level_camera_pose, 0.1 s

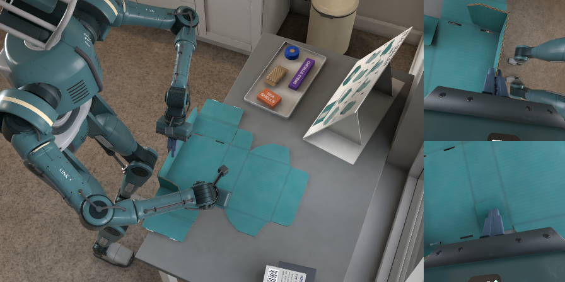R -59 1518 813, 21 86 47, 91 0 -41, 0. L -215 1485 953, -16 91 -39, -92 1 39, 3. Base. Camera 2322, -5 83 56, 100 5 0
R485880453521586547591500459000 L446871488484591461408501539003 B500500500

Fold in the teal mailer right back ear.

R488876449529580553581510441000 L446871488484591461408500539000
